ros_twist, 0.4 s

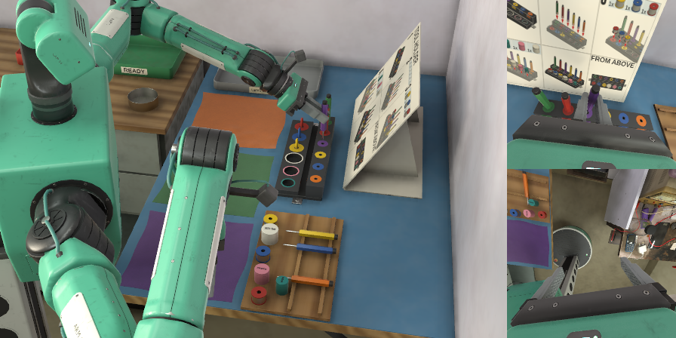R 277 -325 335, -8 0 -100, -1 -100 0, 110. L 655 353 129, 77 -29 -57, -35 -94 0, 14. Base. Camera 209 -1170 1158, 14 78 -60, 99 -17 0

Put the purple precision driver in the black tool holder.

right_twist: {linear: {x: 0.000, y: 0.000, z: 0.000}, angular: {x: 0.00, y: 0.00, z: 0.00}}
right_gripper: {position: 0.110}
left_twist: {linear: {x: 0.001, y: -0.004, z: -0.004}, angular: {x: 0.00, y: 0.00, z: 0.00}}
left_gripper: {position: 0.009}
cmd_vel: {linear: {x: 0.000, y: 0.000}, angular: {z: 0.000}}
